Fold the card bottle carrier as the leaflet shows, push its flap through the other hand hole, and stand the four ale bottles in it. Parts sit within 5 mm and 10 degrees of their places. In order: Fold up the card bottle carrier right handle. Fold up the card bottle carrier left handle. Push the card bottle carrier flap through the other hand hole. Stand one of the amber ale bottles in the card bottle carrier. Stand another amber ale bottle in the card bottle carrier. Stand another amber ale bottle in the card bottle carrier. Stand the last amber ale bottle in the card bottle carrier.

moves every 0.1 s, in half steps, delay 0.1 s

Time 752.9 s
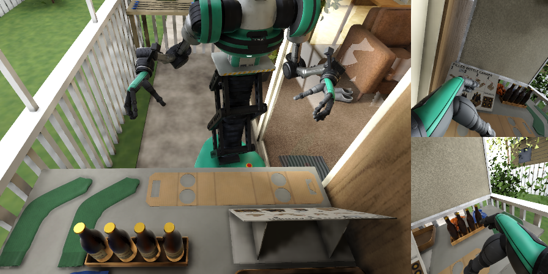C548 R456635403548563439430486430096t515488623i521606624m504606625r487607622l472604602e467651522 L595634412417546468472516595096t515512623i521394624m504394625r487393622l472396602e621664522

hold
B499498499
B496494497
B493488494
B489482491
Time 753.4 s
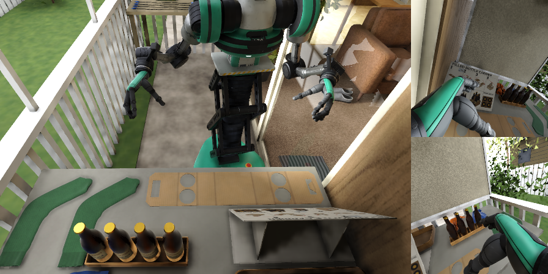C548 R454635404547563439429485431096t515488623i521606624m504606625r487607622l472604602e466651522 L593634412417546468473516595096t515512623i521394624m504394625r487393622l472396602e620664522

B485475488
B481470486
B479466484
B477463482
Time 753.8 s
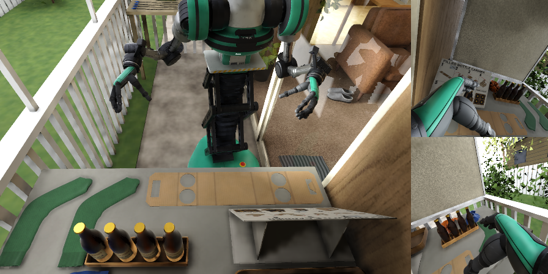C548 R439635411545563437427486433096t515488623i521606624m504606625r487607622l472604602e457651528 L578634415416546471476516596096t515512623i521394624m504394625r487393622l472396602e610664523

B476461481
B474459480
B474459480
B474459480
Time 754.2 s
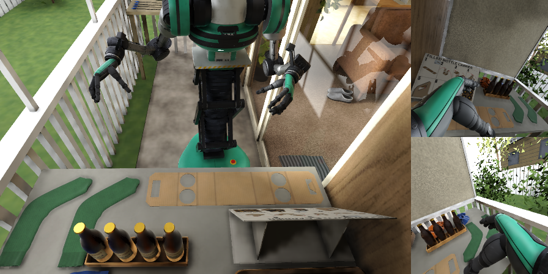C548 R416635424542563435424486437096t515488623i521606624m504606625r487607622l472604602e441651540 L555634420415546476481516597096t515512623i521394624m504394625r487393622l472396602e594664527

B476461481
B477464482
B480468484
B483472486
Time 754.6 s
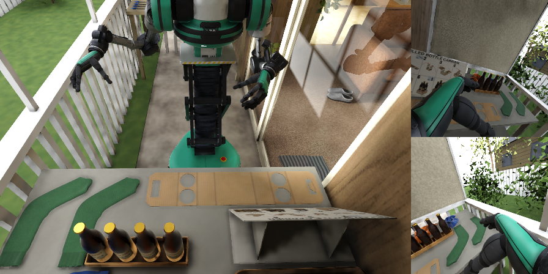C548 R394635438538563432420486441096t515488623i521606624m504606625r487607622l472604602e425651552 L533634427414546480486517598096t515512623i521394624m504394625r487393622l472396602e577664531

B487477489
B490484492
B494490495
hold
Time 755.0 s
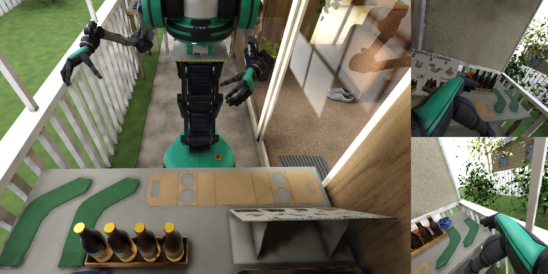C548 R383635446537563431419486444096t515488623i521606624m504606625r487607622l472604602e416651560 L521634431413546482489517598096t515512623i521394624m504394625r487393622l472396602e568664534

hold
hold
hold
hold
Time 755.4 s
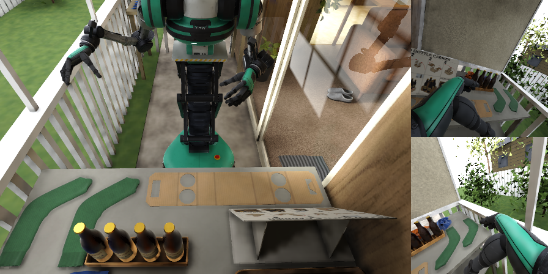C548 R383635446536563431419486444096t515488623i521606624m504606625r487607622l472604602e415651561 L521634431413546483489516598096t515512623i521394624m504394625r487393622l472396602e566664534

hold
R500504500 L500504500e507504500
R502514499e508522493 L502516499e517510501
R502530499e512540488 L502532499e526524501
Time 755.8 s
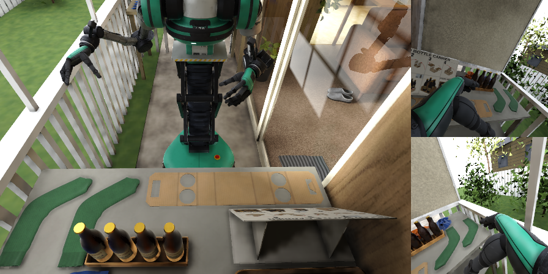C548 R383636446536563431419486444096t515488623i521606624m504606625r487607622l472604602e415651561 L521635431413546483489517598096t515512623i521394624m504394625r487393622l472396602e567664534

R500542500e512552488 L500542500e526536501
R500554500e513556490 L500552500e525542503
R499558498e515554491 L499556498e522542505
R500552500e512550493 L499552498e518540503
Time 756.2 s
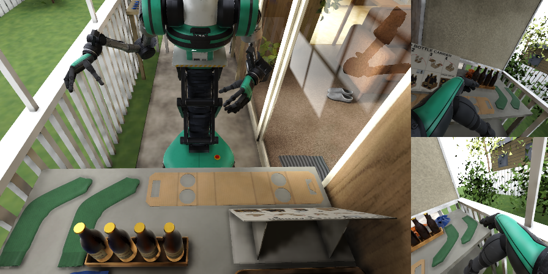C548 R383645446536563431419486444096t515488623i521606624m504606625r487607622l472604602e418661559 L521644431413546483489516598096t515512623i521394624m504394625r487393622l472396602e572670535

R500544500e506546494 L500546500e516540500
R500542500e503546493 L500544500e515542498
R500546500502500499500e505548492 L500546500e515542498
R500546500e508548493 L500544500e515542498
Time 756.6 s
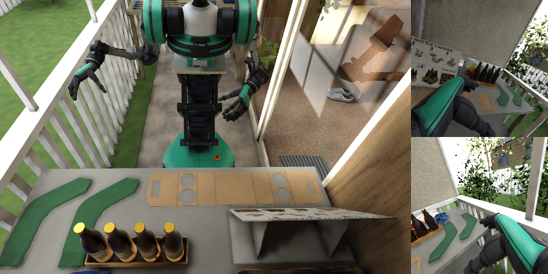C548 R383657446536563432419486444096t515488623i521606624m504606625r487607622l472604602e420673557 L521656430413546483489516598096t515512623i521394624m504394625r487393622l472396602e576680535

R502542499e506546494 L500542500e513542499
R502542499e507544496 L500544500e512540497
R500542500e507544496 L500544500e515540498
R498544501e509546495 L500544500e516538500
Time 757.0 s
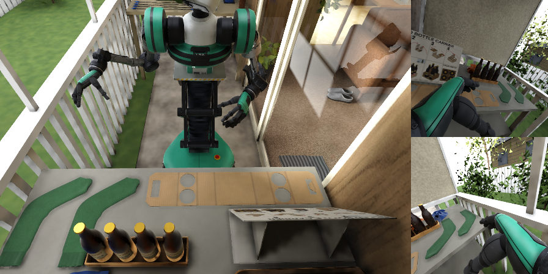C548 R383664446537563432419486444096t515488623i521606624m504606625r487607622l472604602e421680556 L521664430413546483489516598096t515512623i521394624m504394625r487393622l472396602e578687535

R500542500e510546494 L500542500e518538499
R500536500498500501500e508544493 L501534502e520538495
R501522502e500538493 L501520502e520534490
R501508502e499522494 Le516516492
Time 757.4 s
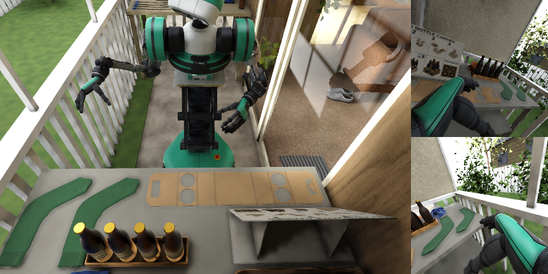C548 R383673446536563432419486444096t515488623i521606624m504606625r487607622l472604602e423689555 L521672431413546483489516598096t515512623i521394624m504394625r487393622l472396602e582694535

L498498501
hold
hold
hold
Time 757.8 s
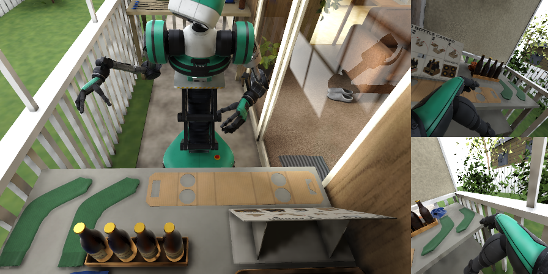C548 R383673446536563431419485444096t515488623i521606624m504606625r487607622l472604602e423692554 L521671431413546483489516598096t515512623i521394624m504394625r487393622l472396602e584696533

hold
E509499
E532495
E566491
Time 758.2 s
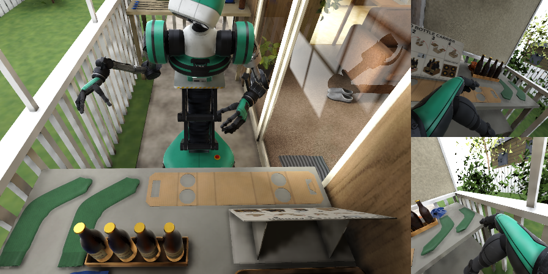C548 R383673446536563431419486444096t515488623i521606624m504606625r487607622l472604602e423692554 L521672431413546483489516598096t515512623i521394624m504394625r487393622l472396602e584696534

E596486
E611484
E604485
E576489
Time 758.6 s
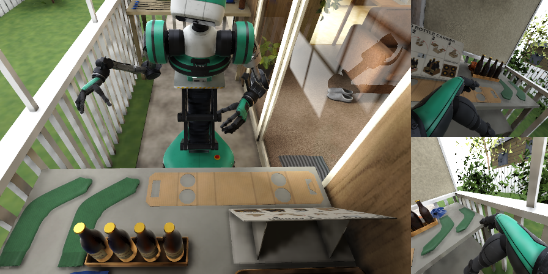C548 R383673446536563431419486444096t515488623i521606624m504606625r487607622l472604602e423692554 L521672431413546483489516598096t515512623i521394624m504394625r487393622l472396602e584696534

hold
hold
hold
hold
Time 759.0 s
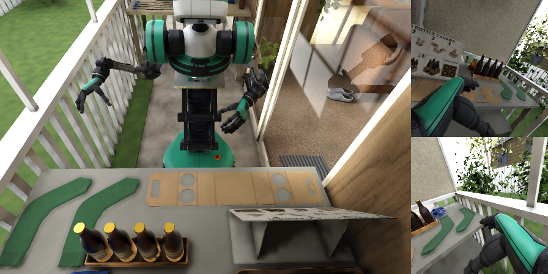C548 R383673446536563431419486444096t515488623i521606624m504606625r487607622l472604602e423692554 L521672431413546483489516598096t515512623i521394624m504394625r487393622l472396602e584696534

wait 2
L502500498r500501500
R510504492502494500500t500503501i500499500m500499500r500498500l500499501 L510504490498498496500t500498500i500501500m500501500r500503500l500502501
R523508483504486502500t500508502i500496501m500498500r500494500l500496502 L521508481498496492500t500492502i500504501m500502500r500506500l500504502
R543518470508476506500t500504501i500496501m500495500r500496500l500497502 L537514465497492484500t500496501i500504501m500505500r500504500l500503502
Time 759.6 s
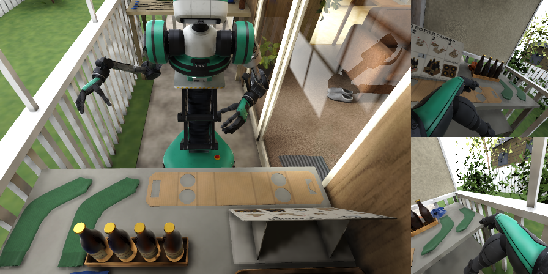C548 R383673446537563432419486443096t515488623i521605624m504606625r487606622l472604602e422692554 L522672430413547482489517598096t515511623i521395624m504394625r487395622l472396603e584696533

R560524458512466508500t500506501i500493501m500493500r500494500l500496502 L552520448495490478500t500493501i500508501m500510500r500507500l500505503
R578532443514456511500t500504500i500494500m500488500r500495500l500494503 L569526433493488472500t500490500i500512500m500512500r500510500l500505503
R591536434516448513500t500506500i500493500m500488500r500493500l500493503 L577532423493484468500t500489500i500512500m500512500r500512500l500508504
R599538430518444513500t500510500i500490500m500488500r500490500l501494503 L583534419491482464500t500490500i500510500m500512500r500512500l501510503
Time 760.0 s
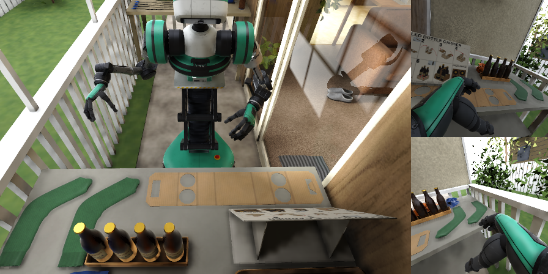C548 R395678438547570446435487425086t515496625i521597626m504598625r488599622l472598605e414690551 L532676420422557475486522597083t515502625i521405626m504404625r488404622l472402606e588695527

R601538430520444513500t500510500i500488500m500489500r500488500l501493503 L583534417491482464500t500489500i500512500m500512500r500512500l500511502
R603538430518444513500t500510500i500489500m500488500r500488500l500490502 L583534417492484462500t500488500i500511500m500512500r500512500l500511501
R603540430518444513500t500509500i500489500m500488500r500488500l500489501 L583534417492484462500t500490500i500511500m500512500r500512500l500512500
R603538428518446513500t500509500i500488500m500488500r500488500l500489500 L583536417494484460500t500491500i500512500m500512500r500512500l500512500
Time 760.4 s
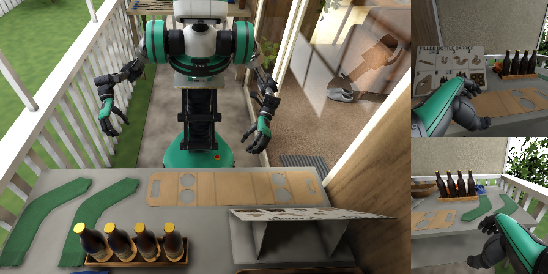C548 R416686425556580477470493405061t515508625i521584625m504582625r488585622l473588609e397686537 L549684403442573464481531593054t515488625i521420626m504419625r488419622l472416609e593692518

R601536428515448515500t500509500i500488500m500494500r500488500l500490500 L581536415494484458500t500491500i500512500m500512500r500512500l500512500
R599532426507454516500t500509500i500489500m500495500r500489500l500489500e481478369 L581536415494484456500t500490500i500506500m500505500r500505500l500505500
R597528424497462516500t500510500i500494500m500495500r500495500l500490500 L581536417494484456500t500494500i500502500m500502500r500504500l500505500
R599520420485472515500t500510500i500495500m500495500r500495500l500496500 L579536419496486456500t500492498i500506499m500503499
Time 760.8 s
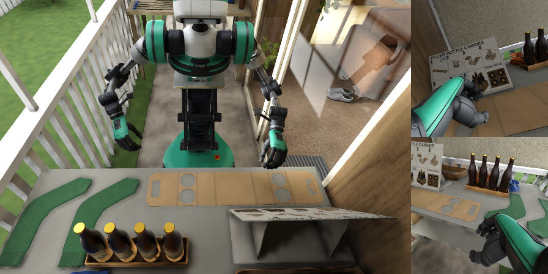C548 R436695412550586506507503400037t515518625i521570626m504572625r488570622l473574609e386679511 L567692385469584456483541590029t515477625i521433626m504433625r488433622l472430609e595689507

R597512418473482515500t500506500m500495500l500497500 L573534425496486458500t500498500i500502500m500503500l500502500
R597506416465488515500t500503499m500499500 L561528436495488464500t500495499i500503499m500501500l500501500
R597504414459490514500t500507498i500496499m500497499 L546522452495492472500t501489497i500505498m500502499
R597504414457492516500t500502500i500499500m500499500 L527514469497494482500t499500500i500499500m500501500
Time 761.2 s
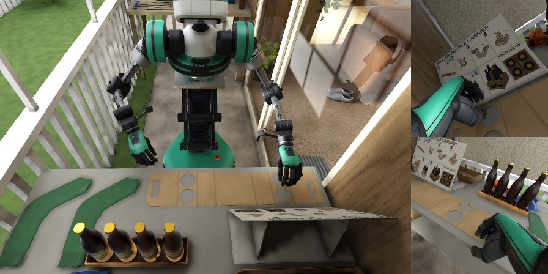C548 R457698394538592498524488404023t515528624i521565626m504566625r488566622l472568609e398683489 L584699369500587451488548587019t515470624i521437625m504435625r488435622l472432609e592686495

R596504414457492516500 L515510483t499504501m500500501
R596504414457492514500i500502500 Lm500499501
R593504416459492514500t500499500 L502500498500500498500t500503501
R585504423463494513500
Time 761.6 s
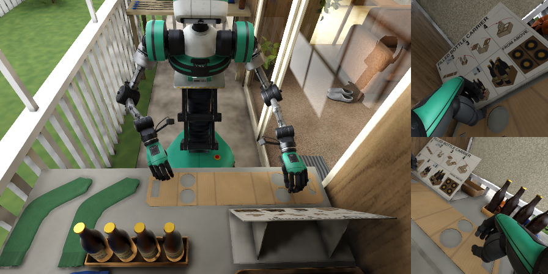C548 R473699378530593477532468411020t515529625i521564625m504565625r488565622l472568609e409686480 L588701365506587451489550586020t515470624i521436625m504435626r488435622l472433609e591686493

R573502435468496511500
R554500454476496509500
R535498469482498505500
R519498485
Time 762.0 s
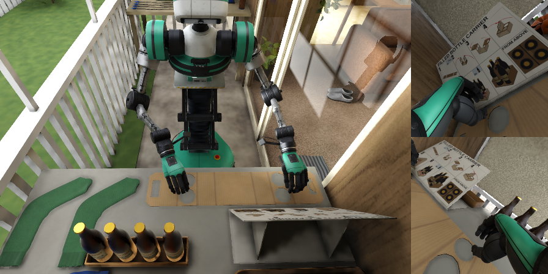C548 R488700364523588459539453421021t515529624i521565625m504565625r488565622l472568609e421686472 L588700365507587451489550586021t515471625i521435625m504435626r488435622l472433609e591686493

R508498494
R502498498498500500500
R500498500
hold
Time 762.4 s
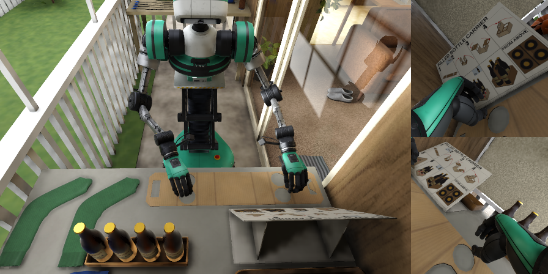C548 R490700361523587455539450423021t515529624i521565625m504565625r488565622l472568609e424686472 L588700365506587451489550586021t515471625i521435625m504435626r488435622l472433609e591686493

R498504500 L498506500
R496516500 L496518498
R494532500 L494534496
R494546502 L494546498
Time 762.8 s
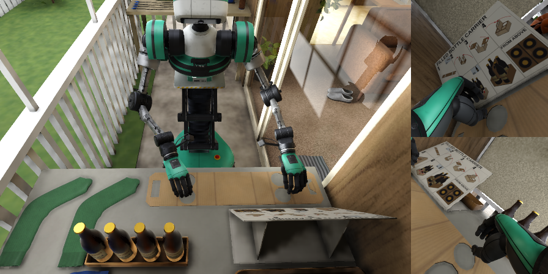C548 R489703361523587455539450423021t515529624i521565625m504565625r488565622l472568609e424687472 L587704365506587451489550586021t515471625i521435625m504435626r488435622l472433609e590687493

R496550504 L494550502
R498544508 L496544506
R497530516 L495532514
R495526526 L495526524
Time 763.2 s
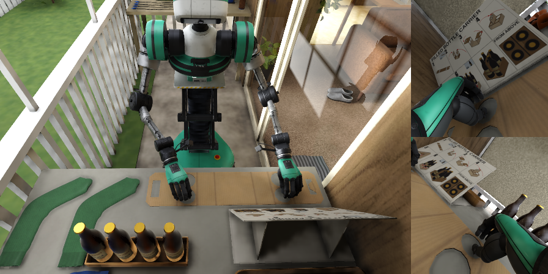C548 R489710362523586455539449423017t515533623i521565625m504565625r488565622l472568609e424688474 L586711365506587450489550586018t515468624i521435625m504435626r488435622l472433609e588689494

R493522534t500493502 L493522534t500506501
R488518542t501487503 L490516542t500511503
R486514547t500483504 L488512548t500516504
R488512550t500480505 L488510550t500519504
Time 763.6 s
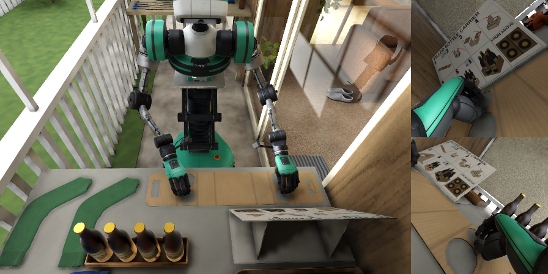C548 R487712369523586454539449423009t515541621i521565625m504565625r488565622l472568609e421691480 L585713372506586450489551586009t516459621i521435625m504435626r488435622l472433609e588691500

R488512550t500477505 L488510550t500521504
R488514548t500476505 L488512550t499523504
R488516544t500474504 L488514544t499523504
R491516536t499472504 L491514536t499524504
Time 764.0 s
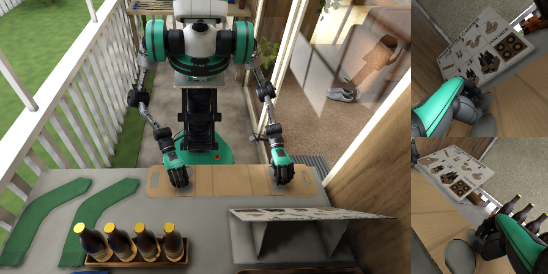C548 R485711378523586454539448424011t516539622i521565625m504565625r488565622l472568609e417694488 L582712382506586449489551585013t516463622i521435625m504435626r488435622l472433609e588694509

R493518524t499471504 L495516522t499525504
Rt499471504 L498516510t498527504
Rt499469504 Lt498528504
R500520502t499468504 L500518502t498529504
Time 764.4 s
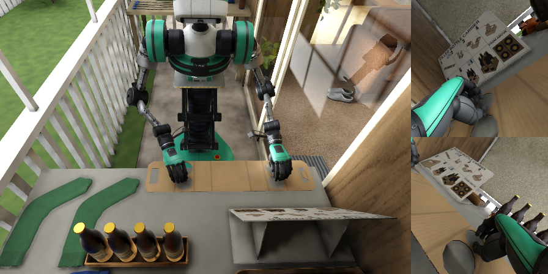C548 R484711382524585454538448424014t516536622i521565625m504565625r488565622l472568609e415695492 L581712385506586449489551585015t516465622i521435625m504435626r488435622l472433609e588694513

Rt499467503 Lt498529503
R500520502t498466503 L500518502t498530503
R500514498t498465502 L502512498t498531503
R502502492t498464502 L502500492t498532502
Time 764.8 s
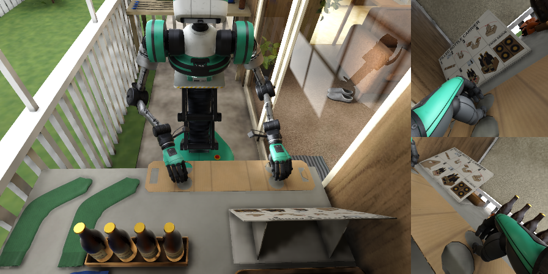C548 R484710382524585454538448424018t516532624i521565625m504565625r488565622l472568609e415695491 L581711385506586449489551585018t516468624i521435625m504435626r488435622l472433609e589694513

R502484490 L504482488
R500470492502500502500t498474500 L506468492500500500500t497527500
R494468508494504500500t498482499 L518464509492504500500t498518500
R489472528484506497500t500482497m500501500r500501500l500501500 L529468529484508497500t500498499m500499499r500499500l500499500
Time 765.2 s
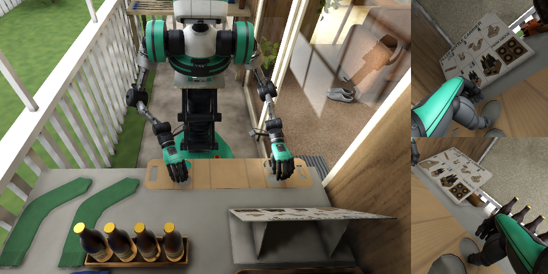C548 R484705381523586454538448423047t514504625i521565625m504565625r488565622l472568609e415694489 L583706384506586448490552585047t513497626i521435625m504435626r488435622l472433609e591693512

R484484551474510497500t501504500i500495499m500498499 L540482552476512497500t502474498i500503499m500501499
R477496563468512497500t501498499i500502500m500502500r500502500l500502500 L549496566470516499500t501499500i500498500m500498500r500498500l500498500
R475504567466514495500t501507500 L553504570466516499500t501510499
R477506567466514495500t500508500i500505501m500503501r500502500l500502500 L555506570466516499500t500510499i500496500m500497500r500498500l500498500
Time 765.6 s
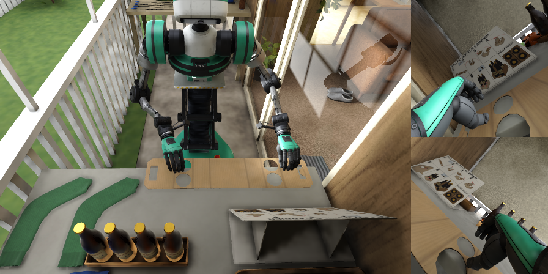C548 R480702390521576438532435431049t515501625i521564625m504565625r488567622l472569609e415699502 L590703394502576435497565576036t515486626i521435625m504434625r488433622l472431609e597689525

R477508567466514497500t500512500m500502500 L553506568466516499500t500496499i500498500m500498500
R475508567466514497500t500513500i500502500m500502500r500502500l500502500 L555506568466518499500t500488499i500498500m500498500r500498500l500498500
R475508567466514495500t500514500 L555508568466518501500t500485500
R475508567466514495500t500505500r500502500l500502500 L555508568466516501500t500494500r500498500l500498500
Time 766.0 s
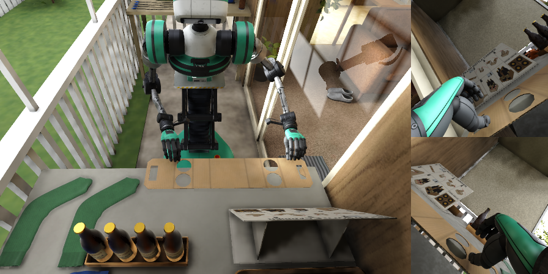C548 R475702402517558421523419445039t515514625i521568625m504568625r488569622l472571609e427702528 L601703407494559419505581558038t515485624i521432625m504432625r488431622l472429609e603680540

R477510565466514495500t500508499i500497499m500499499r500501500l500501500 L555510566466516499500t501490499i500503500m500502500r500499500
R480514559464512495500t500503500i500501500m500501500e581472569 L552512562466516499500t500497500i500498500m500499500
R484524543462510496500t500504500e551484532 L540524546464512499500
R489536526460506496500e518502497 L525538529462506498500
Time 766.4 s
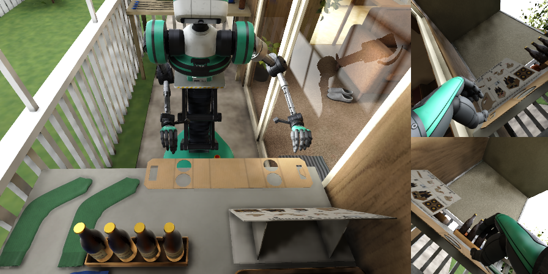C548 R470703414511537408516408465031t515522624i521568625m504569625r488570622l472572609e445698548 L611704419485538409511592537030t515476624i521432625m504431625r488430622l472428609e605675545

R492548510458504496500e495518464 L510552510458502498500
R494552500458502496500e478526441 L502556502458500498500
R496546498464502499500e472524439 L498548496466500499500
R496534498474502499500e476518447 L496534496476500499500
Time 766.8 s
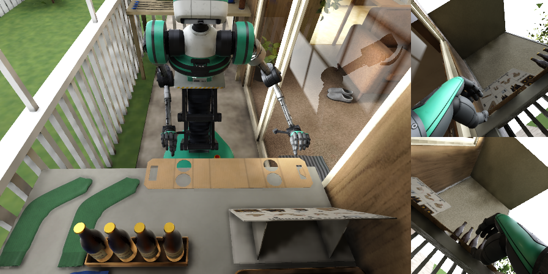C548 R469712416510509401513401492031t515524625i521569625m504570625r488570622l472572609e445700543 L614713422484511402512599509032t515477624i521430625m504430625r488430622l472428609e599686535

R498518498486500499500e485510467 L496518498486502499500
Re493504486
R500500500500500500500
L500500500
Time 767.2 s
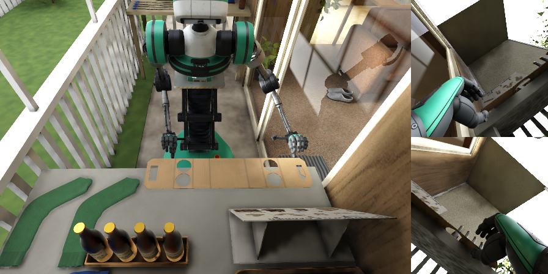C548 R469714416510500400513401501031t515524625i521569625m504570625r488570622l472572609e442702536 L613716421483502401513599500032t515477624i521430625m504430625r488430622l472428609e595691525

hold
R500502494t500501500m500499500r500499500l500499500 L500500494t500498500r500501500l500501500
R501500486e493504486 L501500486t500493499i500502500m500501500
R499500474t500502500r500497500l500497500e485506475 L499500474t500497500i500504500m500503500r500503500l500503500
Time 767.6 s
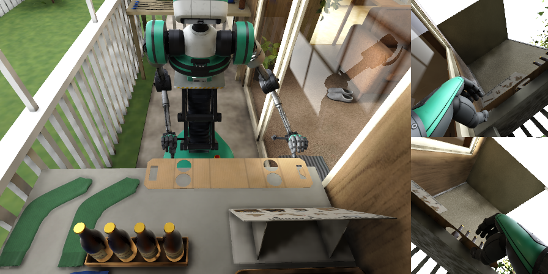C548 R469715415509500400513401501030t515524625i521569625m504569625r488570622l472572609e442702536 L613716421483502401513599500031t515476624i521430625m504430625r488430622l472428609e595691525

R497500464t500506499i500497500m500498500e481508465 L500498462t500494499i500502500m500502500
R498500460t500502500i500498500m500498500r500498500e480506459 L500498456t500500501r500502500
R500498460500502500500t500505500i500496500m500495500r500495500l500495500e480506459 L500500458t500497500i500504500m500505500r500505500l500505500
R499498470i500496500m500495500r500495500l500495500e481504469 L499500470t500497500i500504500r500505500l500505500
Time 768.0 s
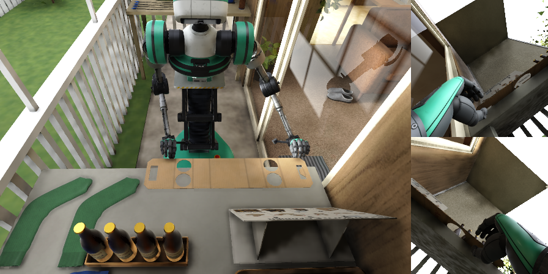C548 R468714407509500400513401501024t515528624i521567625m504566625r488566622l472568609e438704527 L613716412483502402513599500023t515471624i521433625m504433625r488434622l472432609e594691516

R499500484t499504500i500496500m500495500r500494500l500494500e485502481 L499500484t500496500i500504500m500505500r500505500l500505500
Rt499504500i500495500m500495500r500494500l500494500e488500494 L500498494t500496500i500504500m500505500r500505500l500505500
Rt500504500i500495500m500495500r500494500l500494500 Lt500497500i500504500m500505500r500505500l500505500
Rt500504500i500495500m500495500r500494500l500494500 Lt500496500i500504500m500505500r500506500l500505500
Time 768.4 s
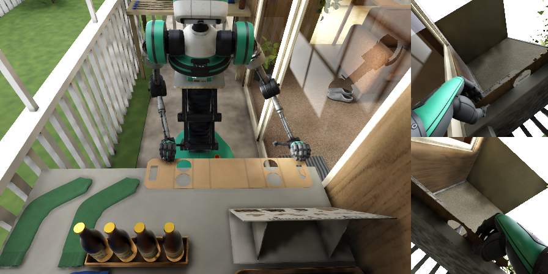C548 R468715405509500400513401501012t515533624i521561625m504560625r488558622l472560609e435704525 L613716410483503402513599500012t515466624i521439625m504440625r488441622l472439609e594691514

Rt500505500i500495500m500495500r500494500l500494500 Lt500496500i500504500m500505500r500506500l500505500
Rt500505500i500495500m500495500r500494500l500494500 Lt500496500i500504500m500505500r500506500l500505500
Rt500505500i500495500m500494500 Lt500496500i500504500m500505500r500505500l500505500
Rt500505500i500495500 Lt500496500i500505500m500505500l500504500
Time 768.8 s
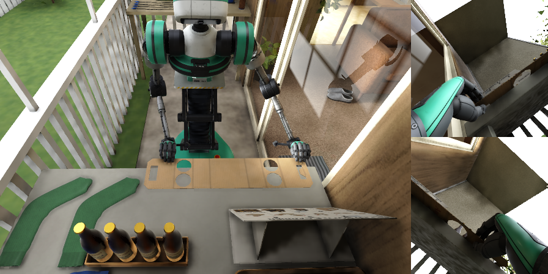C548 R468715405509500400513401501001t515539625i521555626m504553626r487551622l472553610e435704525 L613716410483503401513599500002t515462624i521444625m504446625r487448622l472445609e594691514

Rt500504498i500497499m500499499r500497500l501497500 Lt500495500i500505500m500503500
Rt502516493i499492496m500496497 Lt499500500i500505500m500500499
Rt503526487i499487493m501493495 Lt501487496i499505498m500504498r500503500l500504500
Rt504529486i499485493m501492496r501495498 Lt502476489i499510494m501507496
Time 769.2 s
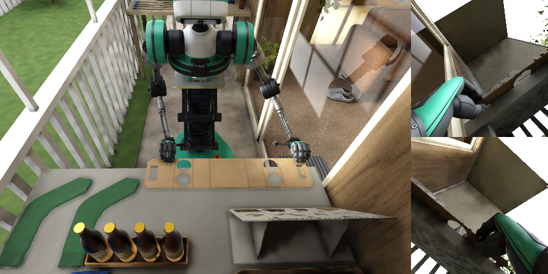C548 R468715405509500400513401501000t515541623i521554625m504552625r487550623l473550610e435704525 L613716410483503401513599500000t515461625i521447626m504448625r487450622l472448609e594691514

R500498500r501495497 Lt504468484i499514492m501509496
R496494500500500504500t503527487 L496492500500500496500t504470485i499515493r501505497
R492488498500500510500i498485493e476496501 L492482498500500490500t503472486i499516493m500509496r501506497
R486480495499500516500r501495497e458494500 L486468497501500484500
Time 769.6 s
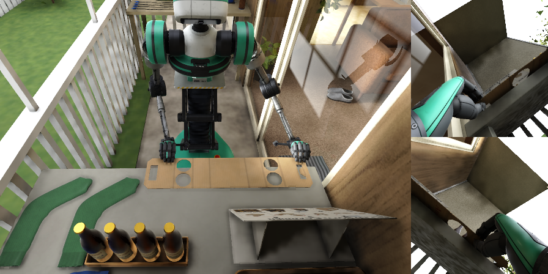C548 R468714405508501400516401501000t516542624i522554625m505552625r487549622l473550610e434704525 L612714410483503401516599501000t516458624i522446625m504449625r487452622l472451609e595691516

R480472495499500520500 L478456495501500478500r501504498
R474466491499498524500 L466448493501502476500
R467458487499498526500 L455442486501502474500
R465452479499500530500 L445436480501500470500t501470485i494516493
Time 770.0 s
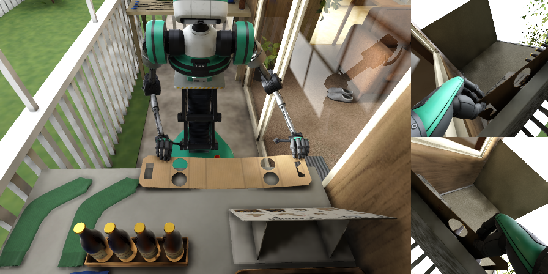C548 R463708404509501400529404501000t516542624i521554625m505552625r487548621l473550610e427703526 L608706408484506402529596501000t518459624i526447625m504450625r488452622l472451609e598689522

R465448473499500532500 L437428473501500468500
R473444469499500534500 L431422471501500466500
R481442469499500536500 L427420469501500464500
R491440470498500540500 L421418469502500460500
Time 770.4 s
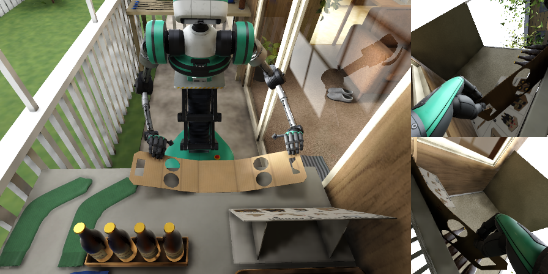C548 R457698398508503400550414502000t516542624i521554625m505552625r487549621l473550610e416700524 L595692403486511402551586503000t516459624i519447625m504449625r488452622l472451609e602684528

R499440472498500542500 L415416469502502458500
R505444472498500544500 L409418468502502456500
R509446472498500544500 L403422468502500456500
R517450473498498544500 L399428468502500456500
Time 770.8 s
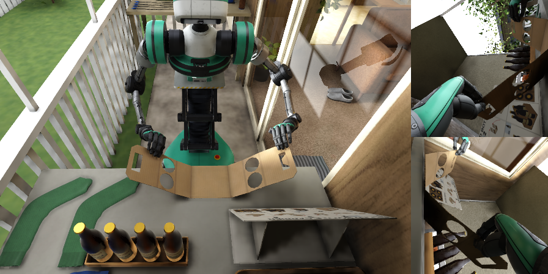C548 R457687393507504400574433503000t516542624i521554625m505552625r487549621l473550610e406696519 L578676397490516402574567503000t516459624i519447625m504449625r488452622l472451609e609677527

R523454475498498544500 L399434470502500456500t502471485
R527464481498500540500 L411446476502502462500
R527472487499500534500 L423458483501502466500
R526476491499500530500 L430466487501500470500
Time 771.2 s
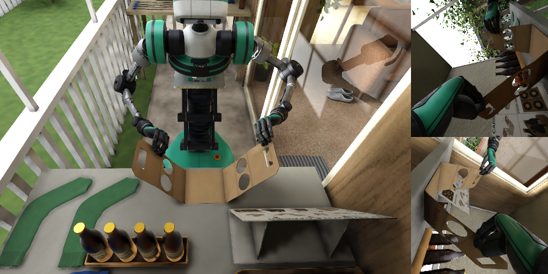C548 R462678388506505400591459503000t516542624i521554625m505552625r487548621l473550610e394687507 L557663391495519402591540503000t516459624i519447625m504449625r488452621l472451609e618662514

R524480491499498528500 L440472490501500474500
R522486493499498524500 L448480490503500478500
R518488493499500520500 L454484488503500480500
R518490495499500518500 L456484490503500482500t501471485m501509495
